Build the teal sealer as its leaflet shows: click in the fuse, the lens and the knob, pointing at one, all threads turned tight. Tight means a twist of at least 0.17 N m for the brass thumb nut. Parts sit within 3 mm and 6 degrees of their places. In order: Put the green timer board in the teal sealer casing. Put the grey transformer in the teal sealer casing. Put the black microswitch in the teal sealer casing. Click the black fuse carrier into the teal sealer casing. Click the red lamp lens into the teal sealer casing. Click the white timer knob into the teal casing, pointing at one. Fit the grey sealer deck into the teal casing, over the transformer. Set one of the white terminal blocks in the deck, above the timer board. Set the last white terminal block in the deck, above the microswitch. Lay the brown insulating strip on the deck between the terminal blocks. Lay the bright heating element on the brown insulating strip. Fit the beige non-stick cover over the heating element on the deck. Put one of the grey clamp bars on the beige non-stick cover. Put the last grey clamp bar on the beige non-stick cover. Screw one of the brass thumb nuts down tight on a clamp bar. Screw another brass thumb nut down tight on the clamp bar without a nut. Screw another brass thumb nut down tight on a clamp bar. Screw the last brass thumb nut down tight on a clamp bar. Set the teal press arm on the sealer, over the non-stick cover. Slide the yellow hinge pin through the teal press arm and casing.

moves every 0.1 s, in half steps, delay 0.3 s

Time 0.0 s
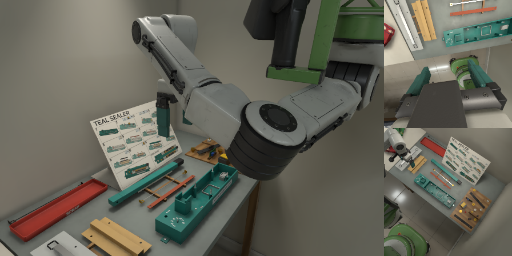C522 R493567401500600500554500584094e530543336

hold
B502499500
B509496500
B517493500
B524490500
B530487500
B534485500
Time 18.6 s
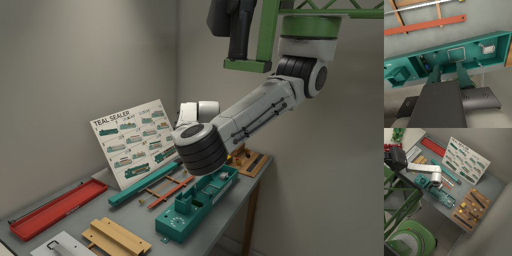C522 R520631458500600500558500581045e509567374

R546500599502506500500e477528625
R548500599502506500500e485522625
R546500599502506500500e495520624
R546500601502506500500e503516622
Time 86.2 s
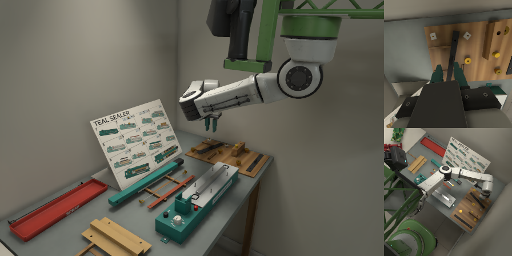C522 R531631559505600509590499456029e507571474

R497552524504498500500
R496546504
R496528500
R498512500
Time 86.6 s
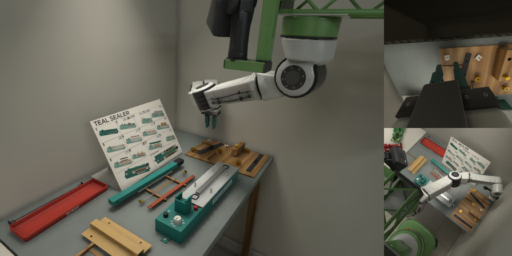C522 R532636577505599510590500457029e519568490

hold
hold
hold
hold
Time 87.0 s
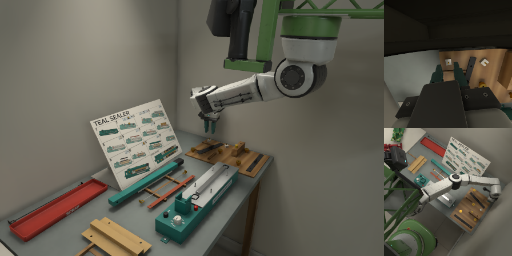C522 R531643578505599511590500457029e521571490

R500508500
R500518500
R500530500
R500534500
R500536498
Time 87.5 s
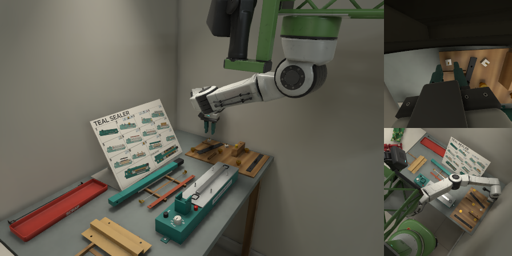C522 R531644578505599512590500457029e522571490

R500534498500502500500
R500526500
R502516502500500500471
hold
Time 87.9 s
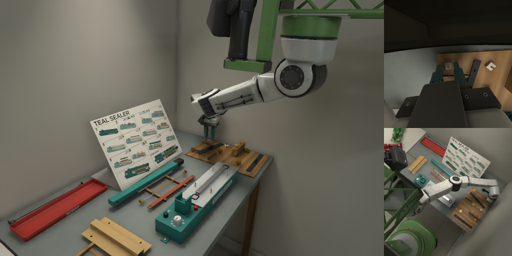C522 R531652578505599511590500457029e524574490

R500502500
hold
hold
hold
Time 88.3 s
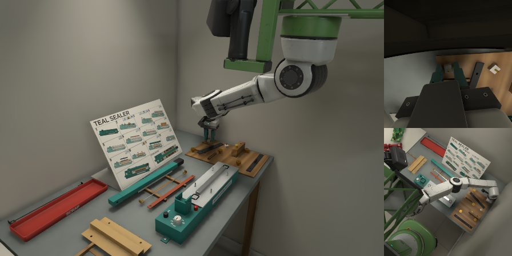C522 R531655578505599511590500457029e526575491

hold
hold
R500486498
R500470498
R500442500
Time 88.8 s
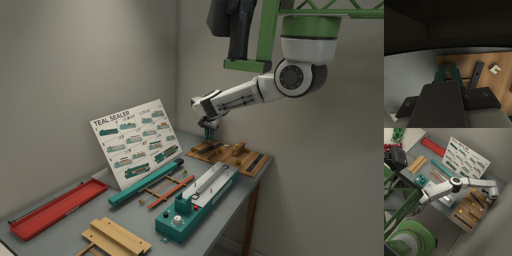C522 R531655578505599511590500457017e526575491

R500420498e468466494
R497406486e455462483
R496408466e448470467
R490434433498502500500e439492440
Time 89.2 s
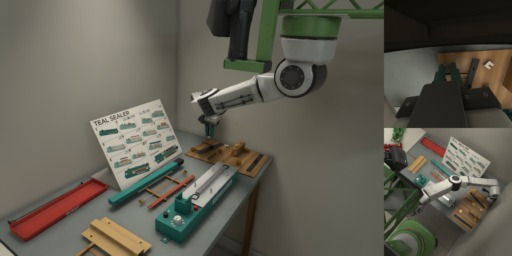C522 R531646578505599512590500457017e523574490

R485464407498504500500e437510418
R482490393e441524404
R482498389498502498500e450524399
R482502389498502498500e458524397
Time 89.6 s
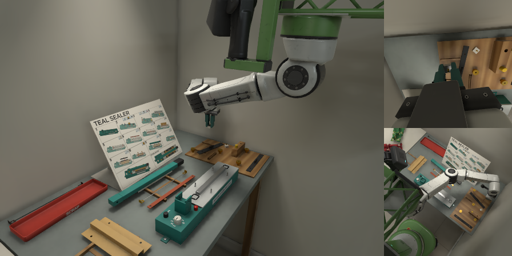C522 R530630568504599512590501456017e512568482

R482502389498504500500e464520398
R484502389e470518396
R482500389498504500500e476514394
R482500389e484514391
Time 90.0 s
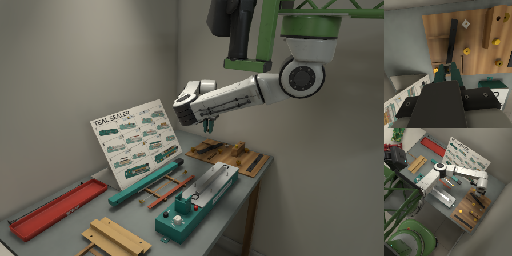C522 R526629545505599512589501455017e501573461

R482502389498502498500e490512389
R482502391498502498500e495508387
R482500391500504500500e501502386
R482500389500504500500
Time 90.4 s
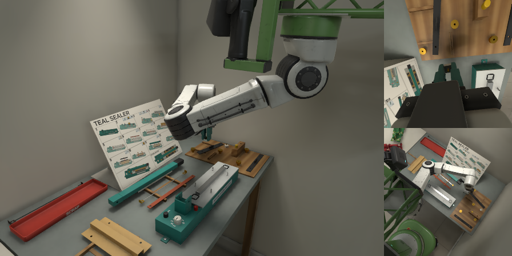C522 R522629521505599511588501453017e496576438

R482500389
R480500391498502500500
R480500391498504500500
R482502389
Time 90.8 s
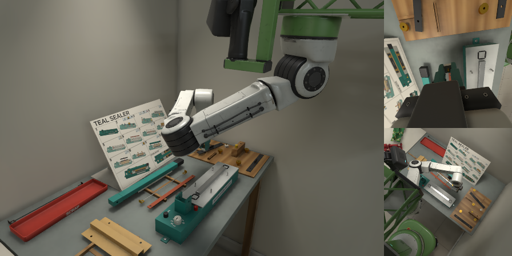C522 R519629498506599512587501451017e497577414

R482500389
R482500391500502500500e551466389
R482500391498504500500e556462393
R482500391498504498500e566464398
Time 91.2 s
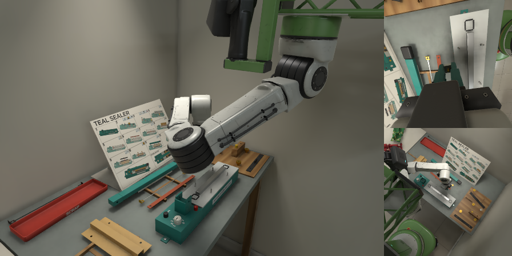C522 R515629474506599511586501449017e503575389

R482500393e574464404
R482506395500502500500
R485514405
R490534437500502500500
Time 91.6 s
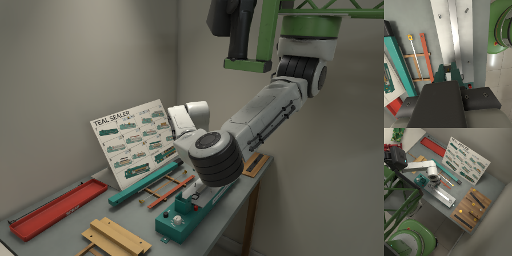C522 R511629451506599511585500447017e516568366

R494550472
R498546494
R500528498
R500512500
